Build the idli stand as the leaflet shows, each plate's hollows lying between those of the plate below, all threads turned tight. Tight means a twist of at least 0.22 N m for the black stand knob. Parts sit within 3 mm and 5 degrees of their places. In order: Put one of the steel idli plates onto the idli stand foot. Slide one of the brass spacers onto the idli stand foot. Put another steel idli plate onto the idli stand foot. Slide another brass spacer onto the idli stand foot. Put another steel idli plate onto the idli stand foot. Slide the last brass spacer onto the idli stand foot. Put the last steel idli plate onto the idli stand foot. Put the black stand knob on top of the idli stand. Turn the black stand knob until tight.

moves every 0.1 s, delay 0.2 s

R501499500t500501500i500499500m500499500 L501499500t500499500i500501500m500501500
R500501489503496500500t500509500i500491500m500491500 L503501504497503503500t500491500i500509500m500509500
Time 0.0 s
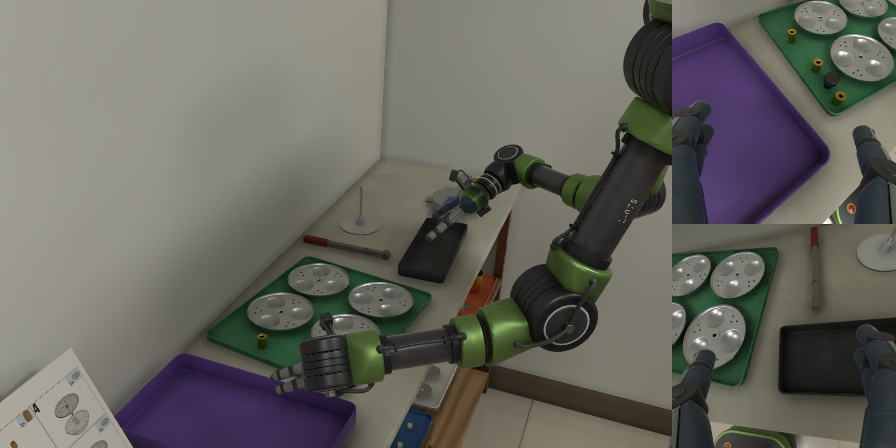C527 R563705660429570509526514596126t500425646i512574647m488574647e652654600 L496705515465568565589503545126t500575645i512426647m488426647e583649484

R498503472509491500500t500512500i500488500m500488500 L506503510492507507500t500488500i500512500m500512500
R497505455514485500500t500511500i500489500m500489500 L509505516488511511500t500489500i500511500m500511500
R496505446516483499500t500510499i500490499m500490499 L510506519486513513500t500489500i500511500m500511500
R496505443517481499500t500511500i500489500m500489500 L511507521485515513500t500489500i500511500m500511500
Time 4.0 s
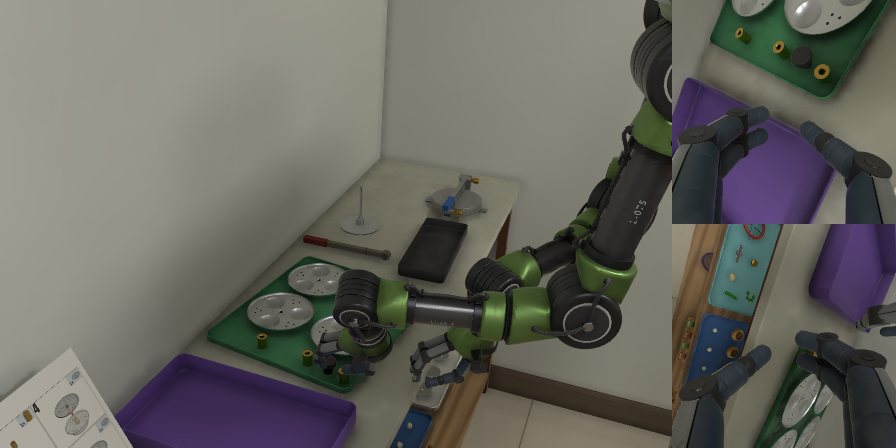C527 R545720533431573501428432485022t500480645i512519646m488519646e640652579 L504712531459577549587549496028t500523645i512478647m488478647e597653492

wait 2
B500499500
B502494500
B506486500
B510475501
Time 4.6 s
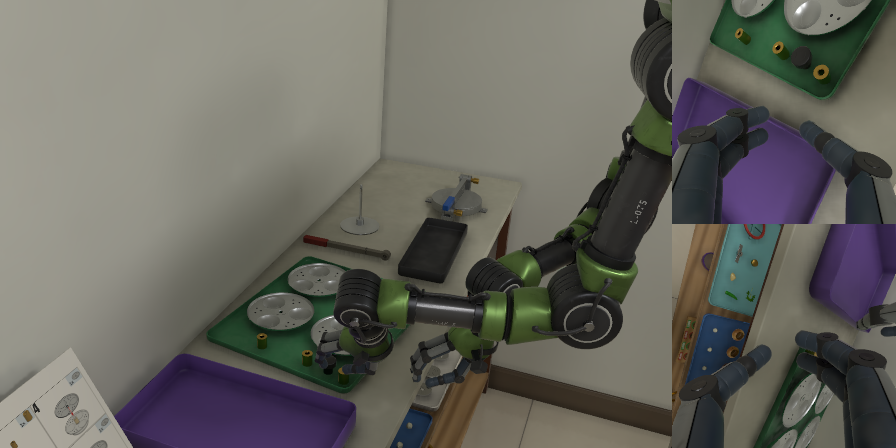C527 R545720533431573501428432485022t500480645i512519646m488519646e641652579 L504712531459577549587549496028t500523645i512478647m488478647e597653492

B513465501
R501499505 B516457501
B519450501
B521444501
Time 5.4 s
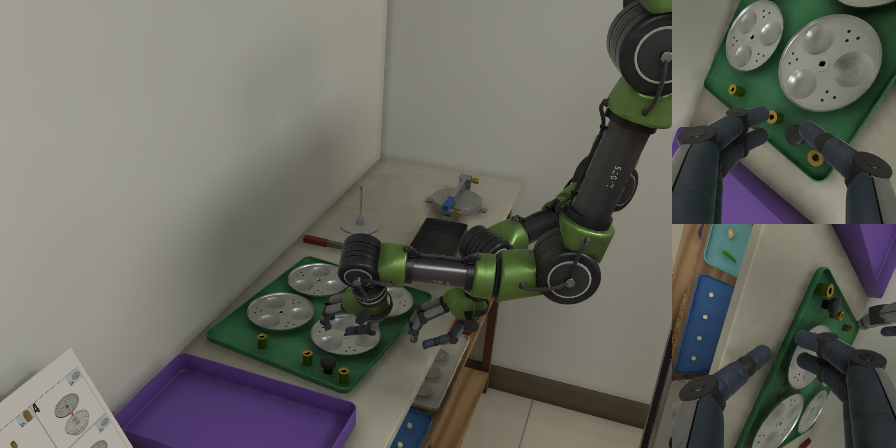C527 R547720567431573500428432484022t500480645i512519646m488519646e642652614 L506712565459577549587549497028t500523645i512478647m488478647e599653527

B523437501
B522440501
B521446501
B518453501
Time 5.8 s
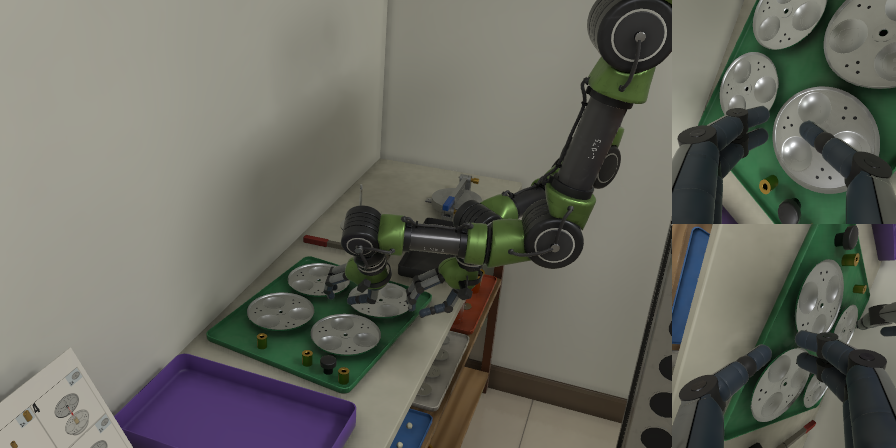C527 R548720596431573500428432484022t500480645i512519646m488519646e643652643 L507712594458577549587549497028t500523645i512478647m488478647e600653555

B515460501
B512468501
B508478500
B504489500
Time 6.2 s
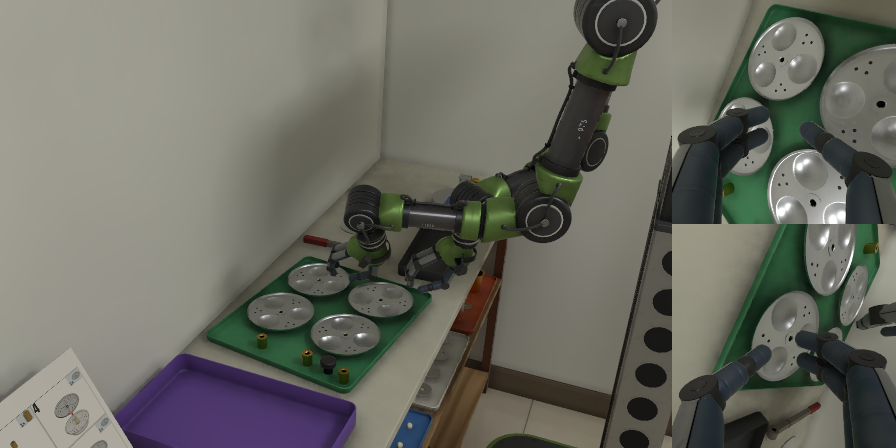C527 R549720618431573499428432484022t500480645i512519646m488519646e644652665 L508711616458577548587549497028t500523645i512478647m488478647e601653577

hold
hold
hold
hold
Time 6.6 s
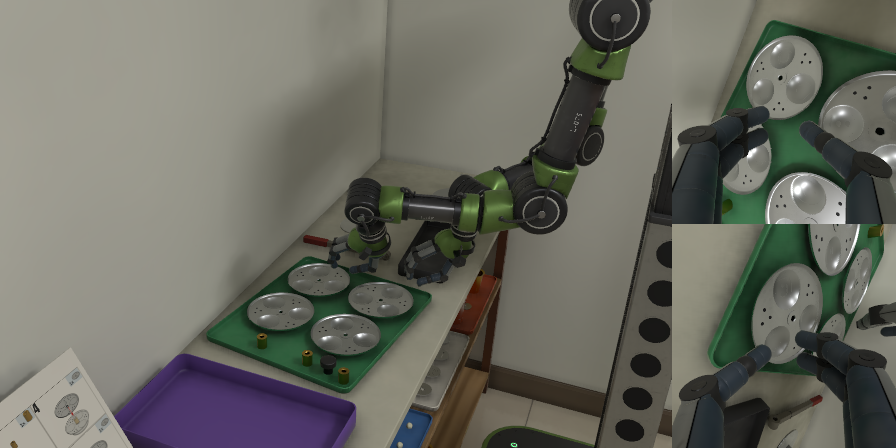C527 R549720625431573499428432484022t500480645i512519646m488519646e644652671 L508711622458577548587549497028t500523645i512478647m488478647e602653584

hold
hold
hold
hold
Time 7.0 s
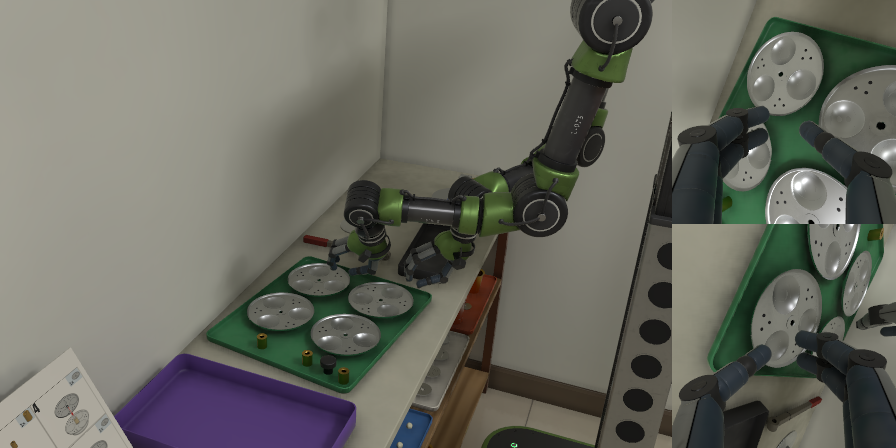C527 R549720623431573500428432484022t500480645i512519646m488519646e644652671 L508712621458577549587549498028t500523645i512478647m488478647e601653584

hold
L502519501
L503535503
L504535504
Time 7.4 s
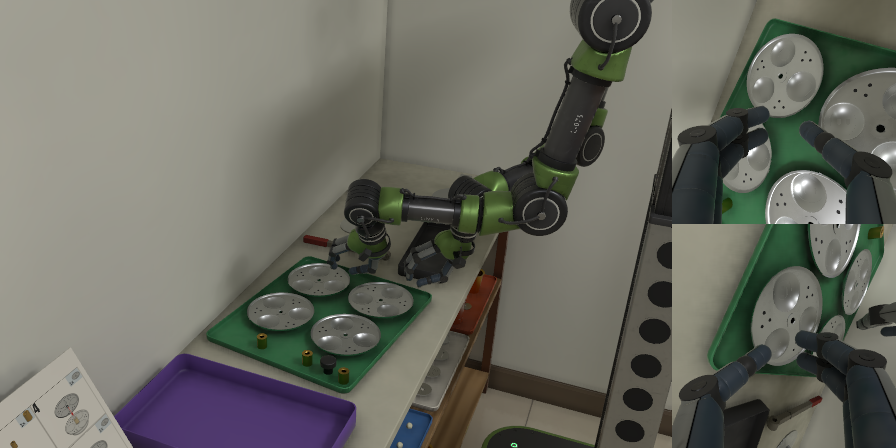C527 R549720624431573500428432484022t500480645i512519646m488519646e644652671 L508712621458577548587549498028t500523645i512478647m488478647e601653584

L503522503
hold
hold
hold
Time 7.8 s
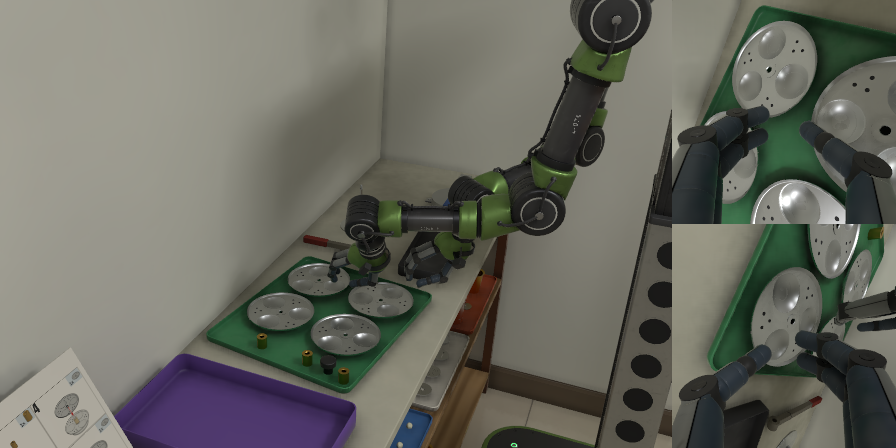C527 R549720624431573500428432484022t500480645i512519646m488519646e644652671 L508721622458577549587549498028t500523645i512478647m488478647e600653584

hold
R502502501 L501511498
R503505501 L500522497
R503505501500499500500 L500526497
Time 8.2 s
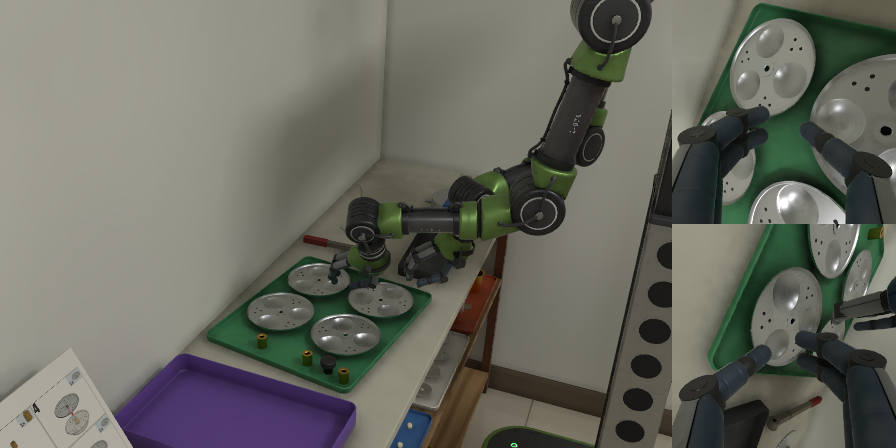C527 R549720624431573500428432484022t500480645i512519646m488519646e644652671 L508722622458577549587549498028t500523645i512478647m488478647e600653584

L499522497
L499515498
L498510498
L499506498500499500500
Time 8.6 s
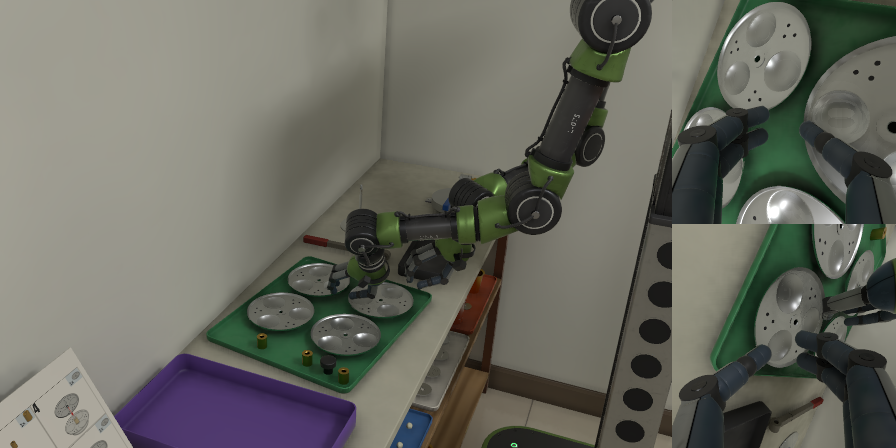C527 R549721624431573499429432483022t500480645i512519646m488519646e644652671 L508729621458577549587549498028t500523645i512478647m488478647e598653584

hold
Lt500502501
L501501500
Lt500503501
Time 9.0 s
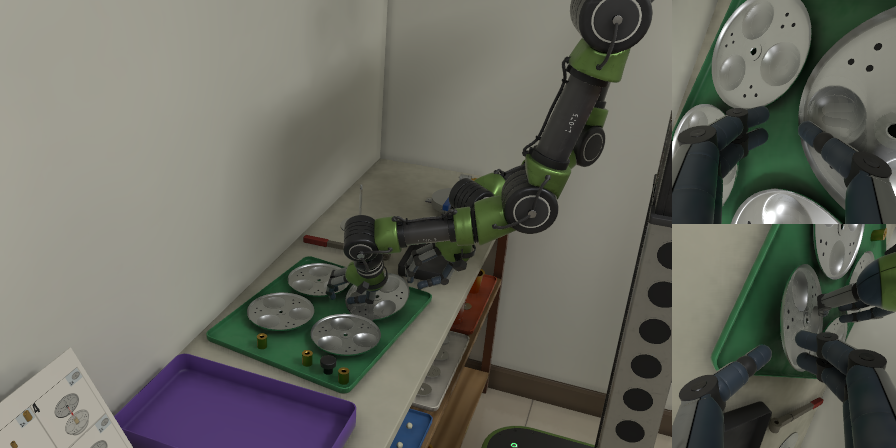C527 R549721624431573499429432483022t500480645i512519646m488519646e644652671 L507731620458577549587549498027t500522645i512478647m488478647e597652584

hold
R499500500
R493505497502501502500 Lt500504501
R486510494503502505500
R480511494503502505500
R477509495 Lt500505501
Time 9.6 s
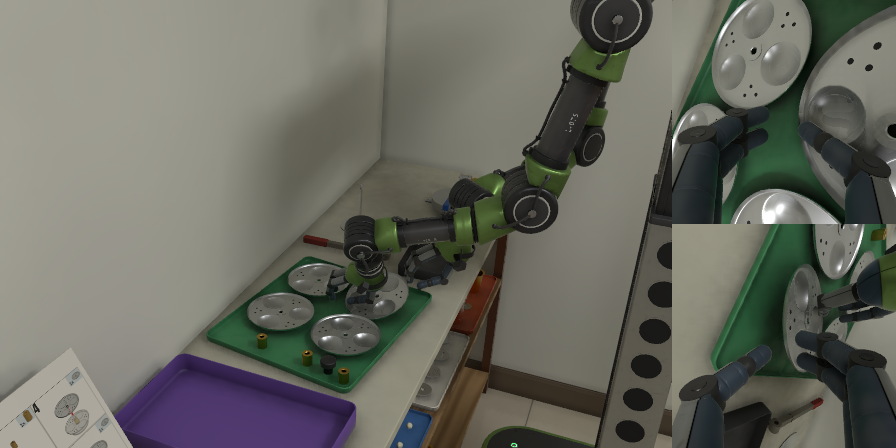C527 R549722624431572500429432483022t500480645i512519646m488519646e643652671 L507731620458577549587549498027t500522645i512478647m488478647e597652584

R476506496
R477505498
R484503499 Lt500505501
hold
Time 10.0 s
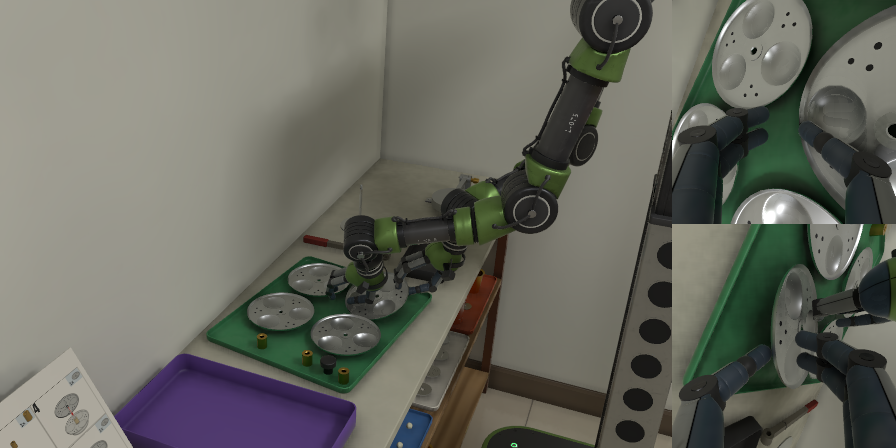C527 R542725622428569503431430482022t500480645i512519646m488519646e637650666 L507731620458577549587549498027t500523645i512478647m488478647e597652584

R498500500 Lt500505501
Lt500505501
hold
hold
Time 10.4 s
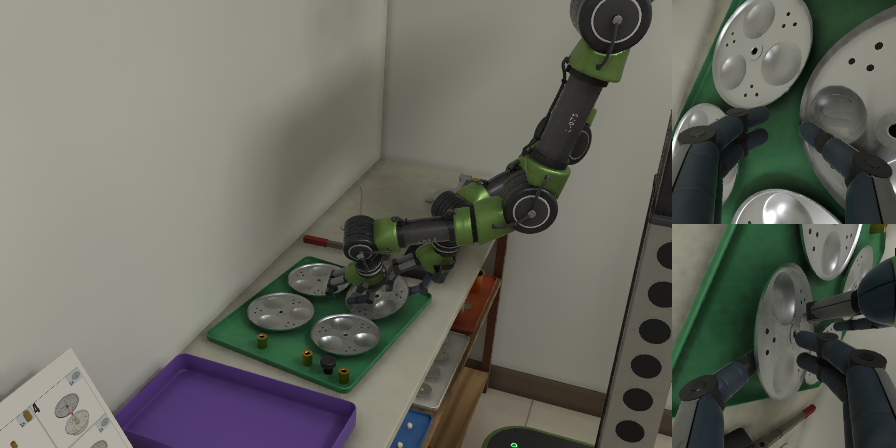C527 R537726622428569503431430482022t500479645i512519646m488519646e633649664 L507731620458577549587549498028t500523645i512478647m488478647e597652584

Ri500483495m500483495
Ri500480492m500480492 Lt500506501
Ri500481491m500481491
Ri500482489m500482489
Ri500484489m500484489
Ri500487489m500487489
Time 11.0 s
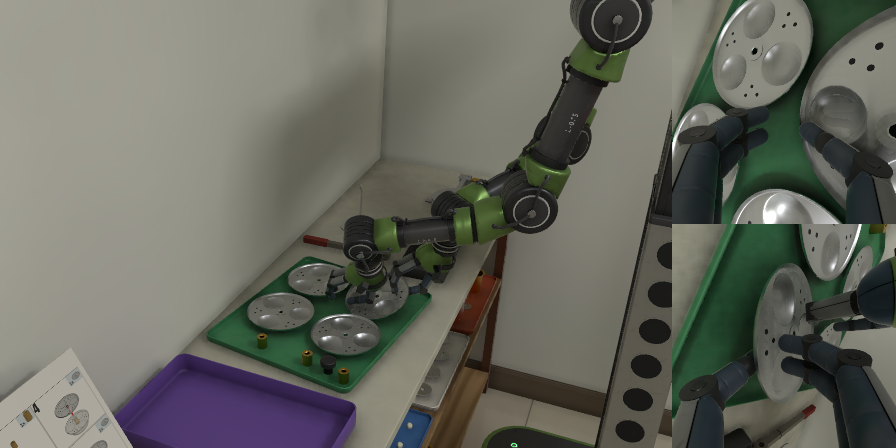C527 R537726622428569503431430482005t500479645i512501640m488501640e633649664 L507731620458577549587549498028t500523645i512478647m488478647e597652584

Ri500490490m500487488
Ri500489488m500486486
Ri500488487m500487486
Ri500490487m500487485 Lt500506502
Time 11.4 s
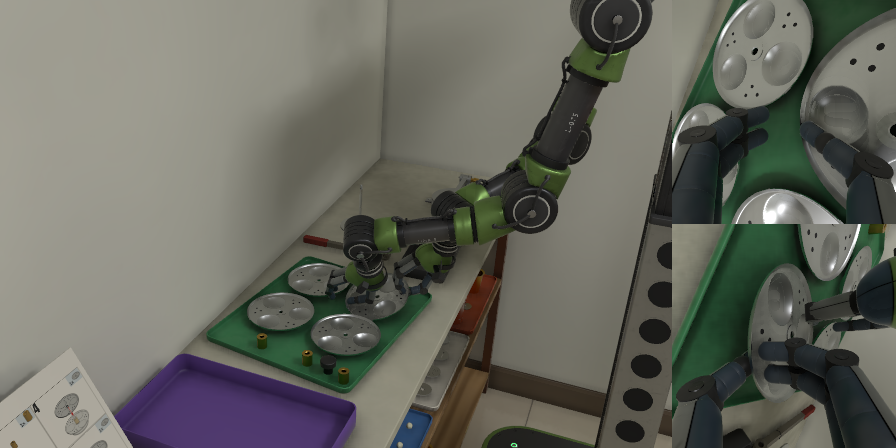C527 R537726622428569503431429482000t500476646i512487629m488488630e633649664 L507731620458577549587549498028t500524645i512478647m488478647e597652584

Ri500492489m500489486
Ri500495491m500492488
hold
hold
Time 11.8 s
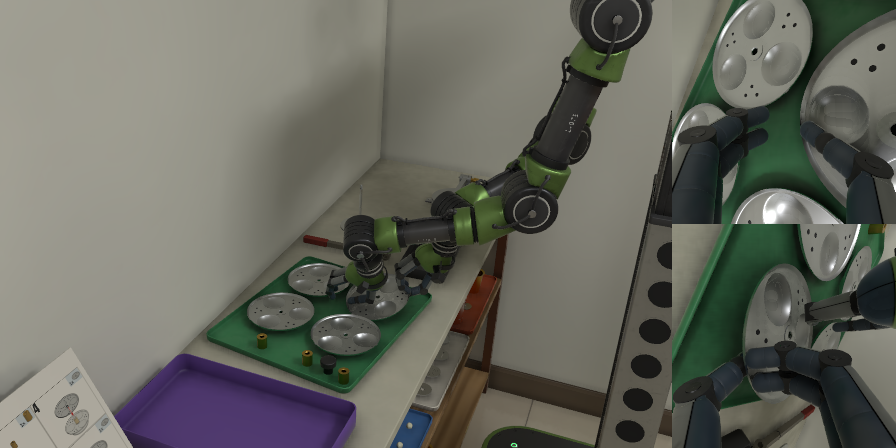C527 R537726622428569503432429482000t500472647i512480620m488481620e633648664 L507731620458577549587549498029t500524645i512478647m488478647e597652584

Lt500505502
L501499500
L502485499
L503468498t500504501
L507452497500496501500t500501500
R502497500500500501500 L513444496500491501500t500497499
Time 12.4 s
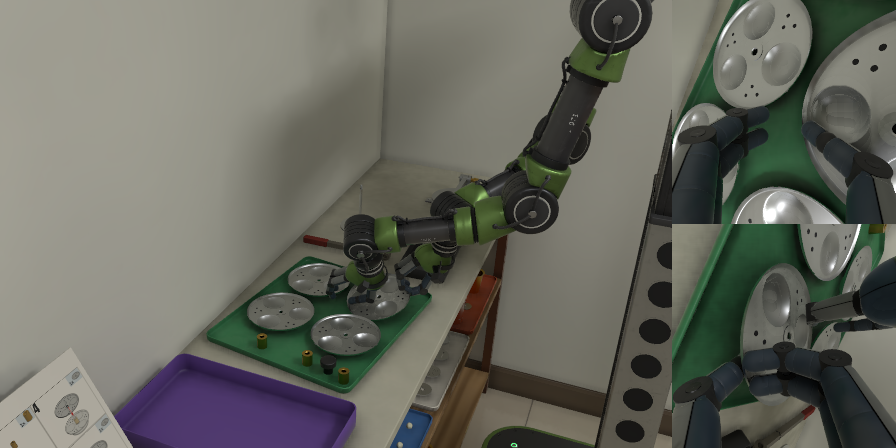C527 R537726622428569503431430482000t500473646i512479617m488479617e633649664 L507730620458577549588548498032t500527647i512478647m488478647e597652584

R502494501496500507500 L520442495500485501500t500496499
R502490501493500513500 L525443495500481501500t500496499
R503488502489500518500 L527444495500478500500
R503485503488500520500 L528445496500476500500
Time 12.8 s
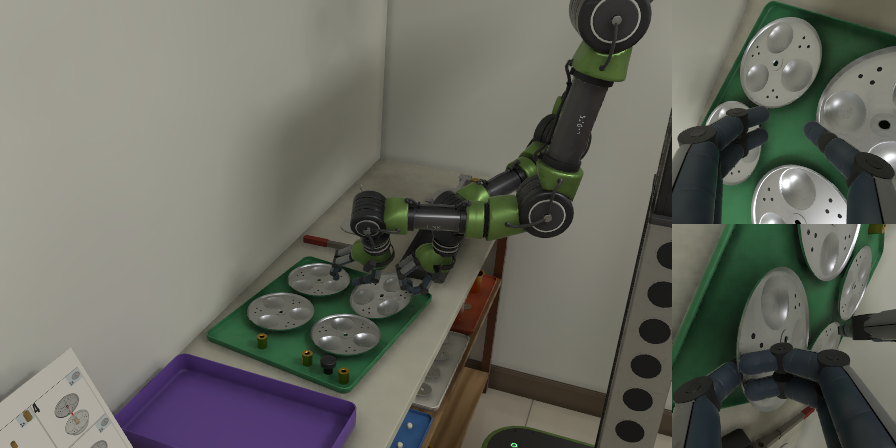C527 R537726622427568502432428483000t500473646i512478615m488477614e634649665 L510715618454577545587549505031t500526646i512478647m488478647e606654583

R504481511488500520500 L528446496501476500500
R505477522490500518500 L528446496501476500500
R508473537493501513500 L528446495501476500500
R510470550 L526449495500477500500
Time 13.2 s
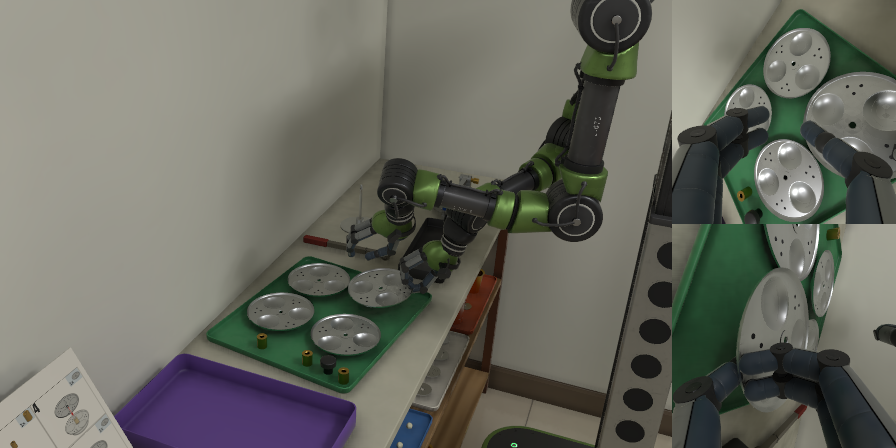C527 R538721623415552496448415491000t500473646i512478615m488477614e643652671 L518697616444577532583549526029t500524646i512478647m488478647e619655581

R511469559498502503500 L520463496500483500500
R511468563 L512479498
R511469564500502501500
R510468564500502501500 L502497500
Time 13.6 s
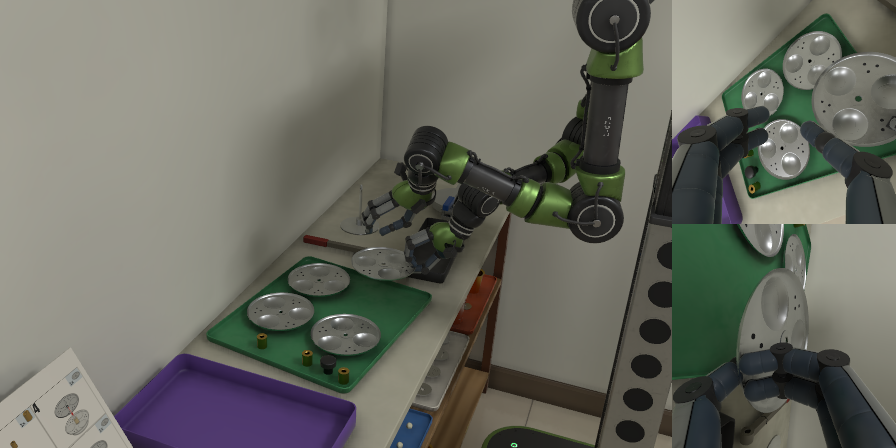C527 R540712636410543494457410497000t500473646i512478615m488477613e656655681 L525682614438577517574549546029t500524646i512478647m488478647e628654580

R511468563
R511468563500503501500
R512468563
R511468563501503501500
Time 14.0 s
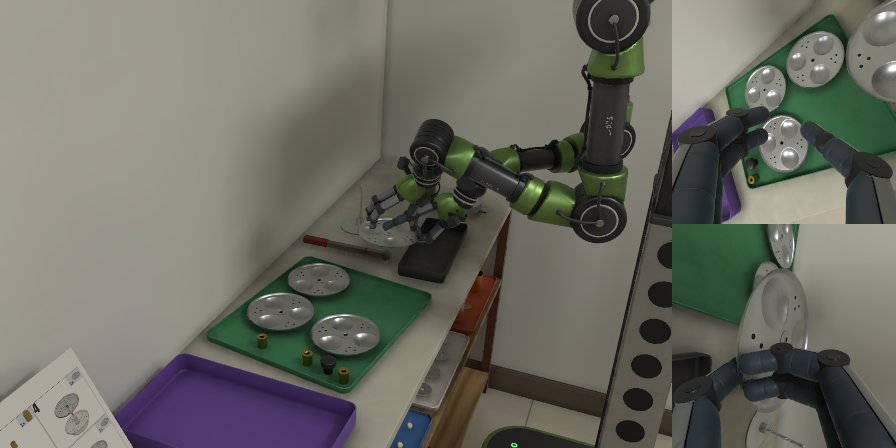C527 R544702656410543495457410498000t500473646i512478615m488477613e668654686 L526680614438577515573549548029t500524646i512478647m488478647e629654579

R511468564
R511468564501503500500
R511468564
R511469563500503500500
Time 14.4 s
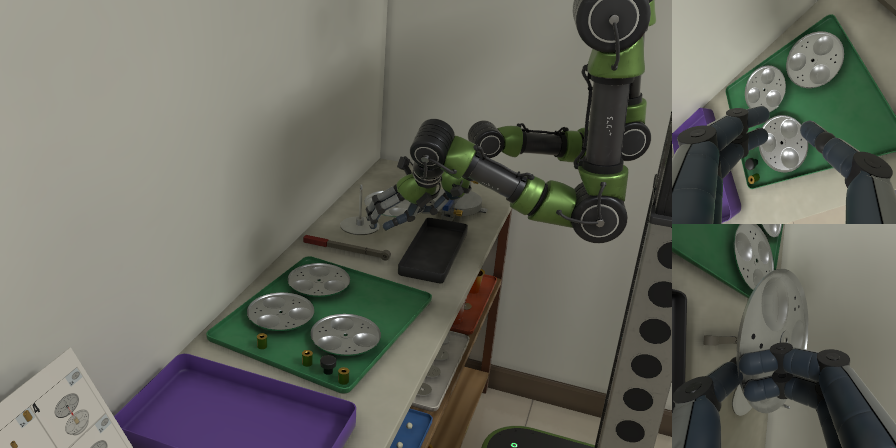C527 R548692676410542497458409499000t500473646i512478615m488477613e677653685 L526680614438577516573549548029t500524646i512478647m488478647e629654579

R511469563500503501500
R511469563
R511468563500503501500
R510468564
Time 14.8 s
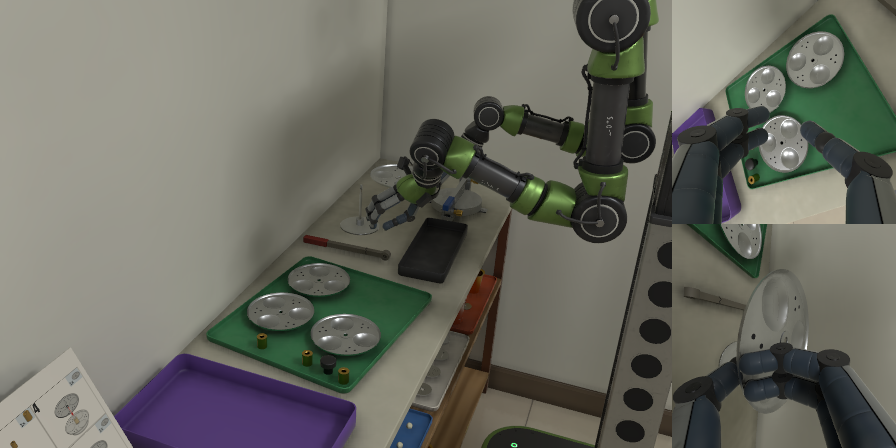C527 R552683697410543499457410500000t500473646i512478615m488477613e679653680 L526680614438577516573549548029t500524646i512478647m488478647e629654579

R510468564
R510470561501502500500
R508477544501502500500
hold
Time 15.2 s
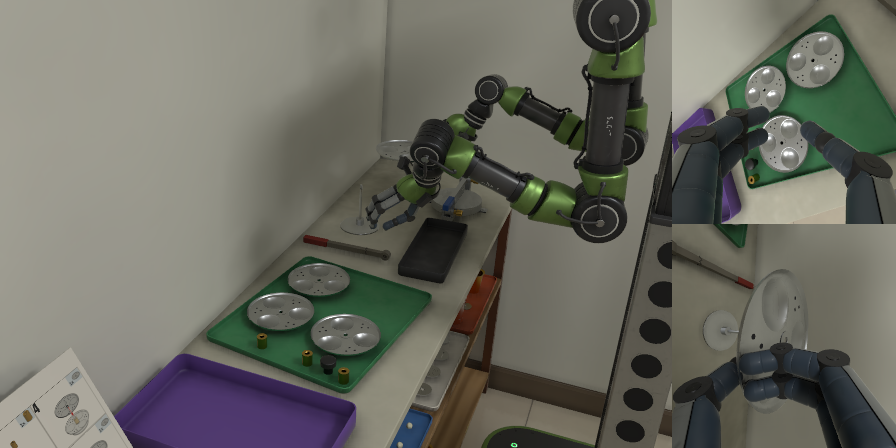C527 R556673717409542501458409501000t500473646i512478615m488477613e673654677 L526680614438577516573549548029t500524646i512478647m488478647e629654579

hold
R502498502
hold
R501499500
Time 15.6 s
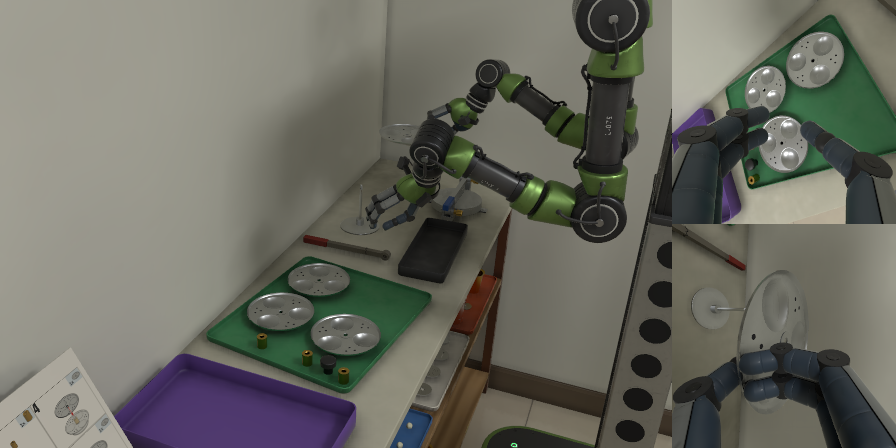C527 R558667728409542502458409501000t500473646i512478615m488477613e668654679 L526680614438577516573549548029t500524646i512478647m488478647e629654579

hold
R501503500e500504500 L501504500e500504500
R501510500e500511500 L501510500e500511500
R501519499e500519500 L501519499e501519500
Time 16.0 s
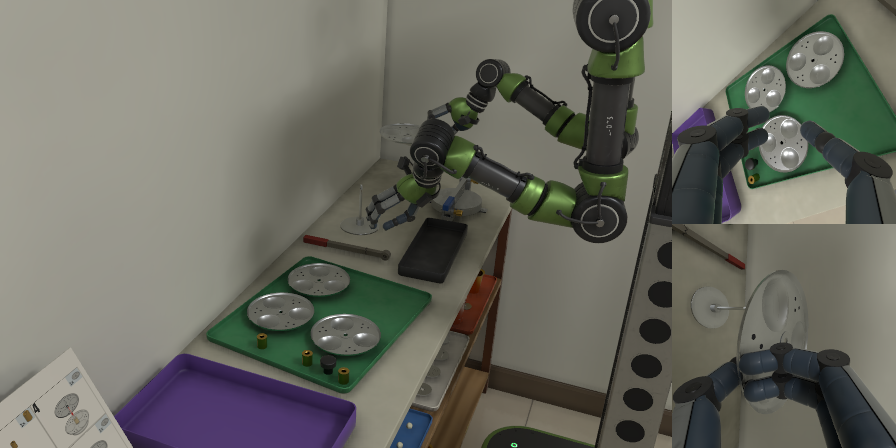C527 R558667728409542502458409501000t500473646i512478615m488477613e668654679 L526680614438577516573549548029t500524646i512478647m488478647e629654579

R501527499e501525499 L501527499e501525500
R501533499e501528499 L501533499e502528500
R501533500e501529499 L501534500e502529500
R501531500e501529500 L501531500e501529500
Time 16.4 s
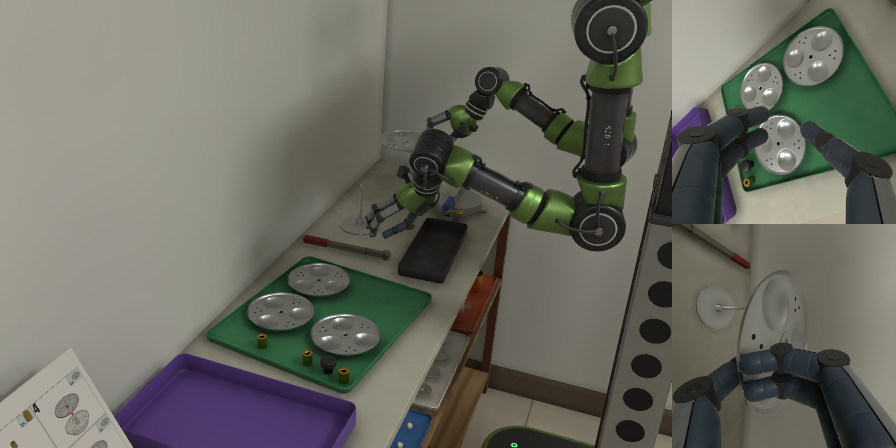C527 R558674728409542502458409501000t500473646i512478615m488477613e668659679 L526686614438577516573549548029t500524646i512478647m488478647e629659579

R501528500e500529500 L501528500e500529500
R501528499e500529500 L501528499e500529500
R501527499e500529500 L501528499e500529500
R501528499e500529500 L501529499e500529500
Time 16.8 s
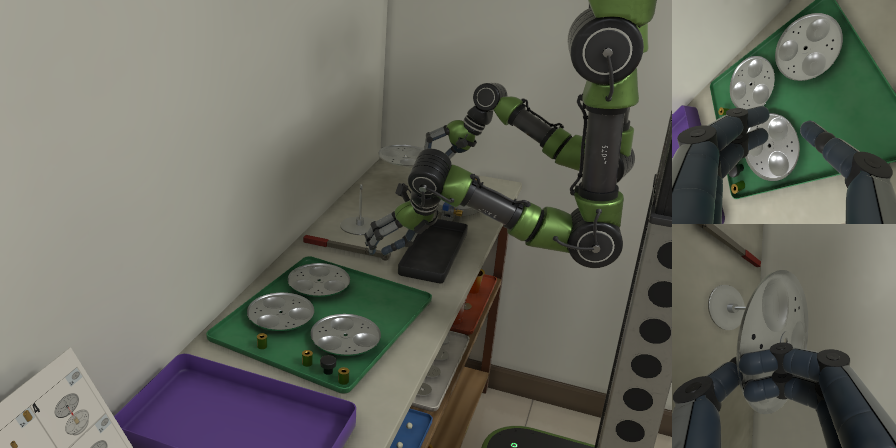C527 R558684728409542502458409501000t500473646i512478615m488477613e668668678 L526696614438577516573549548029t500524646i512478647m488478647e629668579

R501527500e500529500 L501528500e500529500
R501525500e499529501 L501526500e500529500
R501520500e498528501 L501520500e498528500
R501512500e498520501 L501512500e498520500
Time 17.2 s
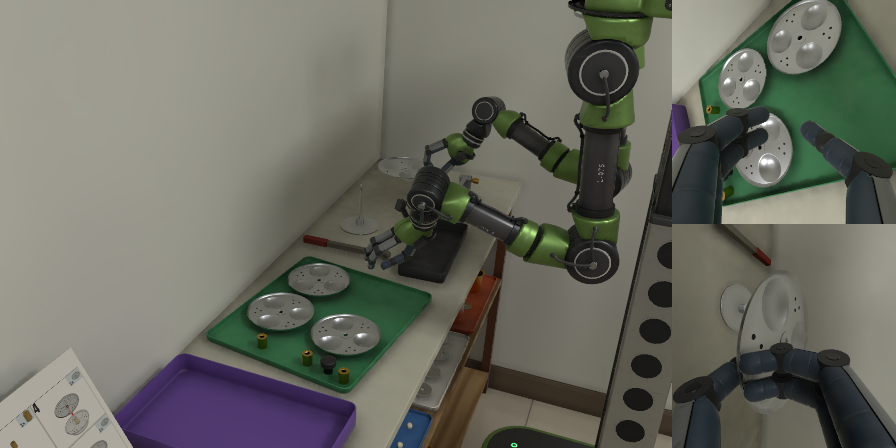C527 R558693728409542502458409501000t500473646i512478615m488477613e668677678 L526705614438577516573549548029t500524646i512478647m488478647e629677579

hold
hold
hold
hold
